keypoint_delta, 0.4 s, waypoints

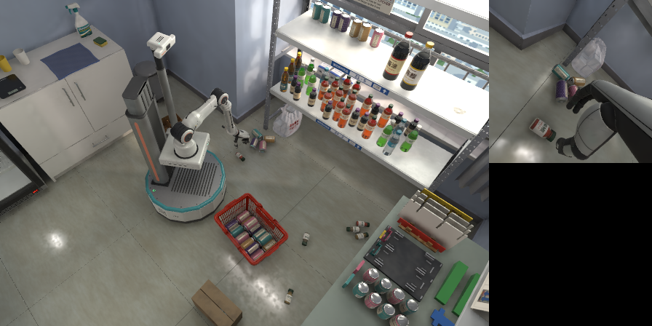R -19 2137 1765, -1 99 -15, 74 11 66, 75, tips 21 19 177, 33 115 178, 9 115 178, -14 57 93, -30 56 84. Base. Camera 2333, 0 81 59, 100 -1 0

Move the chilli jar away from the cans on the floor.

R497652493494500501506500501t500499500i500500500m500500500r500499499l500500500 B500500500
